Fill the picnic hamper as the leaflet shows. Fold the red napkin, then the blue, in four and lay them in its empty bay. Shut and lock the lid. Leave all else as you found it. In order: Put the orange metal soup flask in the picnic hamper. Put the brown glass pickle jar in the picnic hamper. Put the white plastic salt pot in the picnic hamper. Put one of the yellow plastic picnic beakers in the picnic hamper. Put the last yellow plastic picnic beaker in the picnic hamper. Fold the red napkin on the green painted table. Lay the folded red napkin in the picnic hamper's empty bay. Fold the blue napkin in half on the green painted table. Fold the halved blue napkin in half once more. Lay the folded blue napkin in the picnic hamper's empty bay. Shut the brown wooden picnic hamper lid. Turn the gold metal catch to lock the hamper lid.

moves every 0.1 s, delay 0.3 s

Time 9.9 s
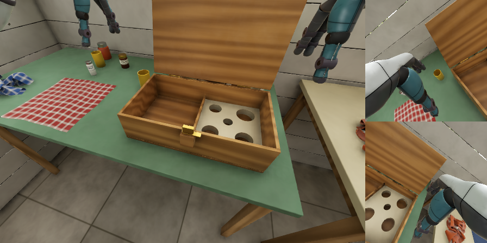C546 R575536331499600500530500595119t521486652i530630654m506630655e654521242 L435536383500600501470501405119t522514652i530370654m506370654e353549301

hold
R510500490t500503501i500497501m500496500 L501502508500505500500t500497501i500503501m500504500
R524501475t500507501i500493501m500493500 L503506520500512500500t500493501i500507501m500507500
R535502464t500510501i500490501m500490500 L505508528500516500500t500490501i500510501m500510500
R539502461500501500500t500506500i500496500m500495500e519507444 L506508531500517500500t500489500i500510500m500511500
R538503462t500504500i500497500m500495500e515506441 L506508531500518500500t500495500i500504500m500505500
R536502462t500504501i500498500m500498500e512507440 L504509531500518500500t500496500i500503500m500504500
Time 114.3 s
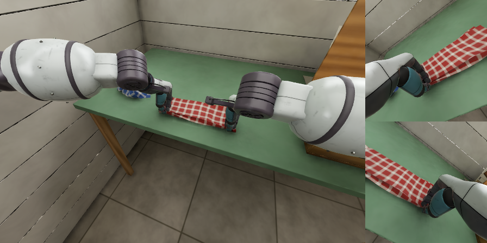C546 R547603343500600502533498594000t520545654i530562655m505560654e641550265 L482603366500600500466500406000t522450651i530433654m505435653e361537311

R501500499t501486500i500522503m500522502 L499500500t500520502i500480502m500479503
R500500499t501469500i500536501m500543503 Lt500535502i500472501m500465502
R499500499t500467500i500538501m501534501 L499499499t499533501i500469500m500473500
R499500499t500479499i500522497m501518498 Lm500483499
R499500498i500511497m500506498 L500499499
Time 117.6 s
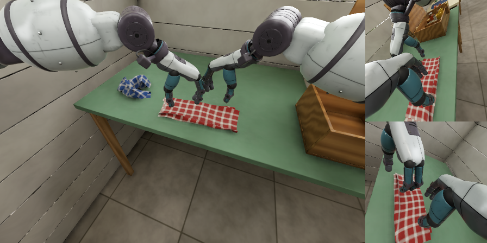C546 R535581366500600501438500579070t521513653i530603654m506603654e637541271 L504580352500600500403500477070t521487653i530397655m505397655e368530316

R494493522500481500500 L518493498500519500500
R494492522500481500500 L517493498500519500500e522500515
R495493522500481500500 L517493498499519500500e523500515
R495493521500482500500 L516493498499518500500e526499515
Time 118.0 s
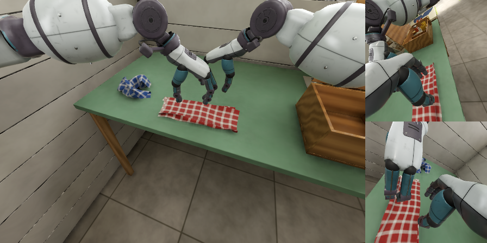C546 R533577375499600500419499558070t521513653i530603654m506603654e630541279 L511576350500600500400500506070t521487653i530397655m505397655e376531323

R496496514500488500500 L511495499500511500500
R498498506 L504498500500504500500
L500500499
hold
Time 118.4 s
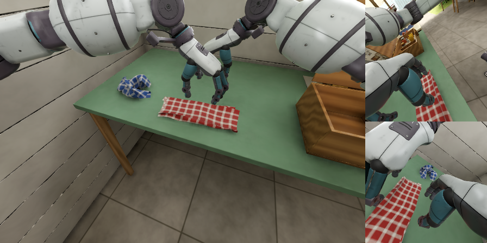C546 R531574384499600500406499534070t521513653i530603654m506603654e619542288 L518573349500600500405500532070t521487653i530397655m505397655e386531329

hold
hold
R494521493 L498522505500499500500
R487541486500499500500e506522493 L496543510
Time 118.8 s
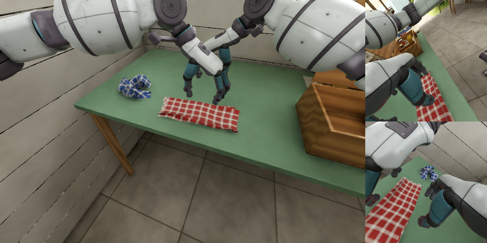C546 R531574385499600500406499533070t521513653i530603654m506603654e617542290 L518573350500600500406500533070t521487653i530397655m505397655e388531330

R485553484500498501500e506526493 L494554513500498500500
R486549486e505525493 L495551512
R491545489500499501500e502524494 L497545507e498517499
R495538494e500521496 L499536502e500513499
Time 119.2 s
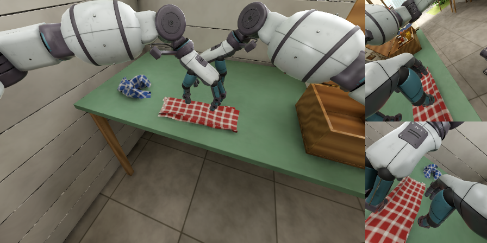C546 R527585381499600500405499532070t521513653i530603654m506603654e618547289 L517585352500600500405500532070t521487653i530397655m505397655e387535330

R499527498e500514497 L500525500e500509499
R500518500 L500518500
R500507501 L500507500
L499504500
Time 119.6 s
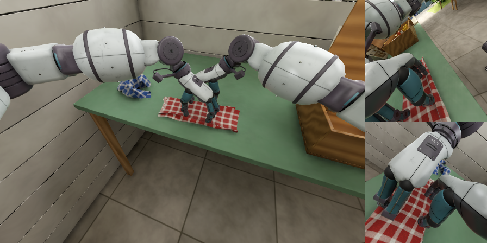C546 R523603378498600500405498531070t521513653i530603654m506603654e619556286 L516602355500600500405500531070t521487653i530397655m505397655e387543329

hold
Rm500501500 Lt501500500
Rt500502500i500498500m500499500 Lt501496500i500502500m501501500
Rt500506500i500495500m500495500 Lt500493500i500505500m500505500
Ri500495500 Lt500494500
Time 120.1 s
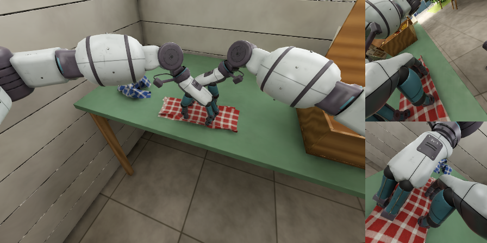C546 R524605378499600500405499531070t521513653i530603654m506603654e619558286 L516605355500600500405500531070t521487653i530397654m505397654e387545329

Ri500495500m500495500 Lt500495500i500505500
Rt500505500i500495500m500495500 Lt500496500i500505500m500504500
Ri500495500m500495500 Lt500496500i500505500m500505500
Rt500505500i500495500m500495500 Lt500496500i500505500
Ri500495500m500495500 Lt501496500i500505500m500504500
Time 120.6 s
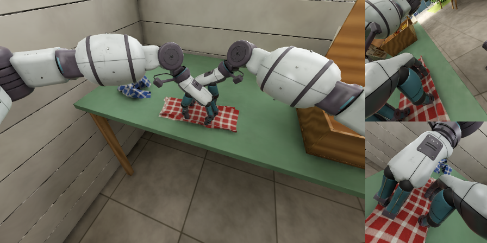C546 R524605378499600500405499531062t521515653i530598654m506598654e619558286 L516605355500600500405500531062t521483653i530401654m505401654e387545330

Rt500505500i500495500m500496500 Lt501496500i500505500m500504500
Rt501505500i500495500m500496500 Lt501496500i500505500m500504500
Rt501505500i500495500m500496500 Lt500495500i500505500m500504500
Rt500505500i500495500m500496500 Li500505500m500504500
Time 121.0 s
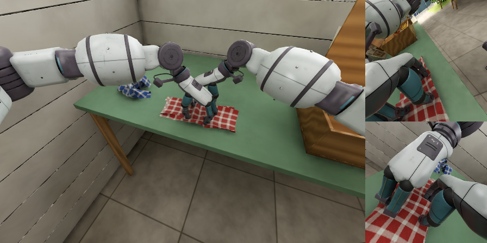C546 R524605378499600500405499531054t521517653i530592654m506591654e619558286 L516605355500600500405500531054t521481653i530405655m505407654e387545330

Rt500505500i500495500m500496500 Lt500495500i500505500m500504500
Rt500506500i500495500m500496500 Lt500495500i500505500m500504500
Ri500495500m500496500 Li500505500m500504500
Rt501506500i500495500m500496500 Lt501495500i500505500m500504500
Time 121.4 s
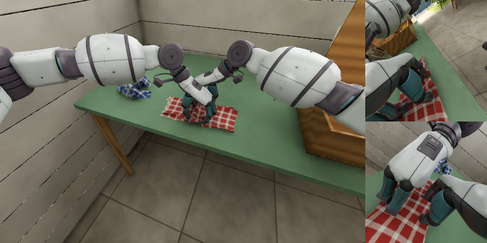C546 R524605378499600500405499531046t521520653i530586655m506587654e619558286 L516605355500600500405500531046t521477653i530410655m506412654e387545330

Rt501506500i500495500m500496500 Lt501495500i500505500m500504500
Rt500506500i500494500m500496501 Lt501495500i500505500m500504500
Rt500506500i500494500m500496501 Lt500495500i500505500m500504500
Rt500506500i500494500m500495500 Lt500494500i500505500m500504500
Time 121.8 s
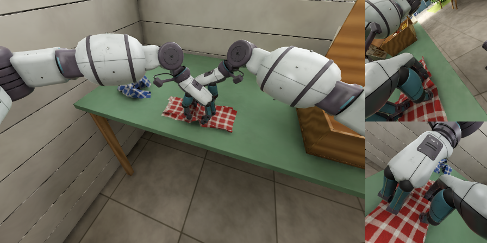C546 R524605378499600500405499531036t521524653i530580655m506581654e619558286 L516605355500600500405500531037t521474653i530415655m506417654e387545330

Rt500507500i500494500m500494500 Lt500494500i500506500m500504500
Rt500507500i500493500m500495500 Lt500494500i500506500m500504500
Rt501507500i500493500m500495500 Lt501494500i500506500m500504500
Rt501507500i500493500m500495500 Lt501494500i500506500m500504501
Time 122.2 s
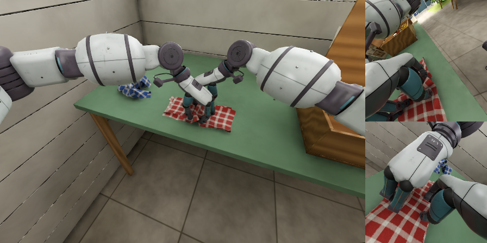C546 R524605378499600500405499531026t521529654i530574655m506576655e619558286 L516605355500600500405500531028t521469653i530421655m506422654e387544330

Rt500508500i500492499m500495500 Lt501493500i500506500m500505501
Rt500508500i500493499m500495500 Lt500493500i500506500m500505500
Rt500508500m500495500 Lt500493499i500507499m500506499
Rt500503499m500494500 Lt500493499i500507499m500506499
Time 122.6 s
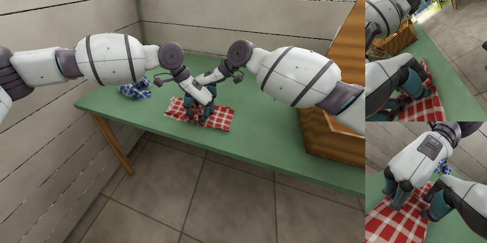C546 R524605378499600500405499531013t521535654i530567656m506569655e619558286 L516604355500600500405500531016t521464654i530427655m506426655e387544330

Rm500494499 Lt501493500i500507500m500505500
Rt501512497i499495498m500498498 Lt501499500i500506500m500505500
Rt501518496i499492497m500498498 Li500502500m500506500
Rt502522494i499490496m500497497 Lt501493498i500505498m500503499
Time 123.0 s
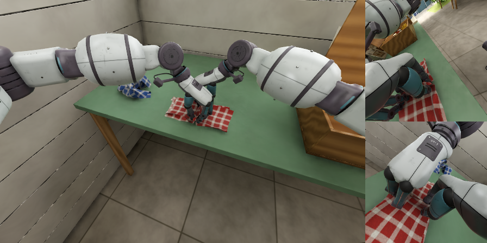C546 R523605378499600501405499531005t521537654i530562655m506564655e619558286 L516605355500600500405500531004t520458653i530434655m506433655e387544330

Lt502486497i500507497m501503498
Lt502481495i499510496m501504497
Lt502480494
Li499510496
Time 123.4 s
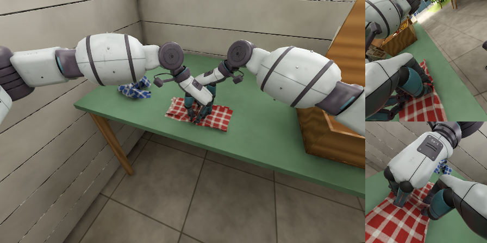C546 R523605378498600501405498531002t521540654i530560654m506564654e619558286 L516604355500600501405500531001t521459654i530438655m505436655e387544330

hold
R501502501 L500502501
R501498501 L500498501
R501487501 L500487501
R500475501 L499475500
R500468500 L499468499e499485500
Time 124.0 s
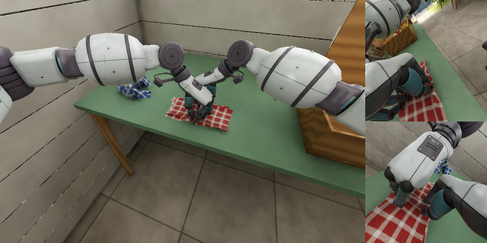C546 R524605378498600500405498531002t521540654i530560654m506564654e619558286 L516604355500600500405500531000t520458654i529438654m506436655e387544330

R500470499 L500470499e501485501
R500482500 L500481500
R500495501
hold
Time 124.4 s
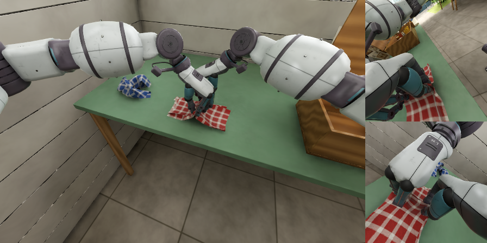C546 R524595378498600500405498531002t521540654i530560654m506564654e619555287 L516594355500600500405500531000t519458654i529438654m506436654e386541329

hold
hold
hold
hold
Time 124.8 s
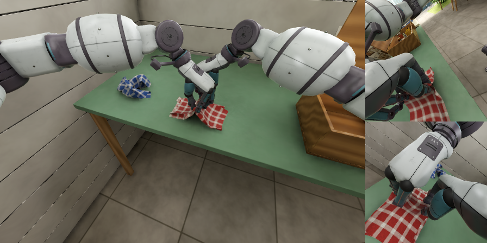C546 R523592378498600500405498531002t521540654i530560654m506564654e619552287 L516591355500600500405500531000t519458654i529438654m506436654e386539329

R501478500e501487501 L500478500
R501456500e500474504 L501456500
R503443499e500471503 L503444499
R506447498e500474502 L506448498
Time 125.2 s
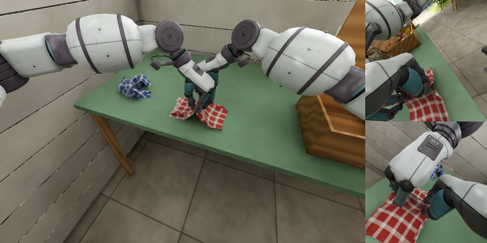C546 R523591378498600500405498531002t521540654i530560654m506564654e619552287 L516590355500600500405500531000t519458654i529438654m506436654e386539329

R518452500e505476497 L517452500
R530460500500501500500e511480492 L529460500
R542470499e517485486 L541468498500501500500
R549477497500501499500 L548477497500502500500
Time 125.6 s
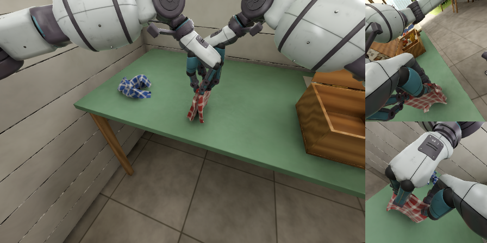C546 R526568378498600501405498531002t521540654i530560654m506564654e620541288 L518568355500600500405500531000t519458654i529438654m506436654e389530331

R551482497499502499500 L551482496e546486515
R551485497 L551485497500502500500e547487513
R552486497499501499500 L551485497e549486511
R552486496500502499500 L551487496500501500500e550488509
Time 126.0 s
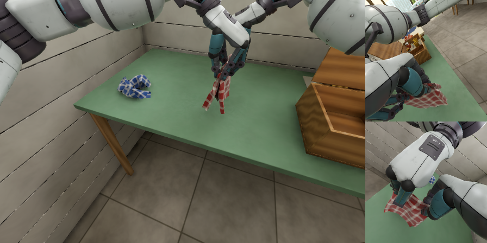C546 R543556376499600501406498533002t521540654i530560654m506564654e626534283 L536555354500600500406500533000t519458654i529438654m506436654e403523337

R552487495 L552487495501501500500e551491507
R552488493500501499500 L552489493501502499500e550492505
R552491491499501499500 L552492490e549491502
R552493490 L552494489e549492500
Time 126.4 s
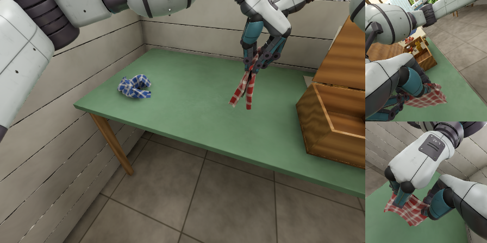C546 R566549374499600501406499535002t521540654i530560654m506564654e634532275 L557548352499600499406500535000t519458654i529438654m506436654e425517341

R552493488 L552495487e548492498
R551497485 L551498484e548494496
R551499483500501500500 L551499483e546495494
R551501482 L550501482e546495492
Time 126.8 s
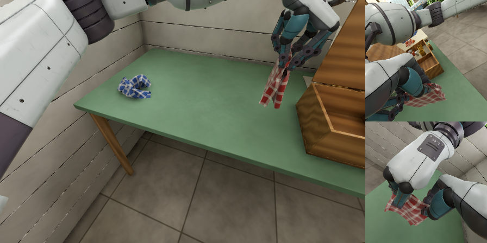C546 R588546370500600500407500536002t521540654i530560654m506564654e641531267 L580545348500600499407500537000t519458654i529438654m506436654e446514342

R551499482e514499477 L550501481e546495490
R550502481e512499479 L549504480e547498488
R547506482e511500480 L547508481e544500487
R542518484e510507482 L541519483e538508489
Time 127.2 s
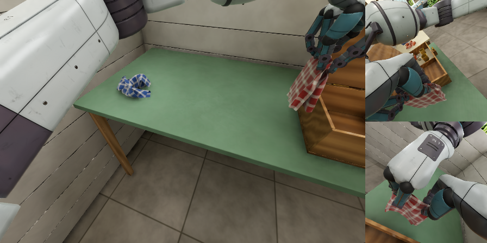C546 R610544362499600500407499537002t521540654i530560654m506564654e647530256 L601543340500600499407500537000t519458654i529438654m506436654e466509339

R532527489 L531528489
R521535494 L520536494
R512539497 L512539496e509517500
R509539497 L509539496
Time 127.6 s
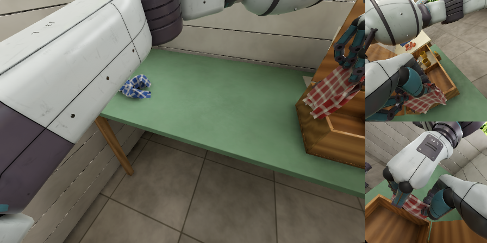C546 R629549355499600501407499537002t521540654i530560654m506564654e653533248 L620549333500600500407500537000t519458654i529438654m506436654e485511335

R512537495 L512537494
R517537493 L517539492
R525531492 L524533491e521517493
R529527490e505509489 L527529490e526512490
